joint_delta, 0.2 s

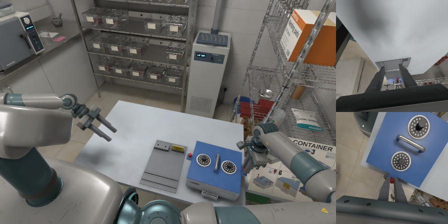R joints 102 76 -114 104 -90 77 -78, 511 -525 116, 0 0 -100, 96 27 0, 14. L joints 83 63 -97 121 111 -44 -45, 494 158 158, 1 -71 -71, 100 2 0, 50. Torso joints 769. Base. Camera -52 -285 912, 71 19 -68, 27 -96 2

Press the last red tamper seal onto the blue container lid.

R496499499500498496501486 B500500500
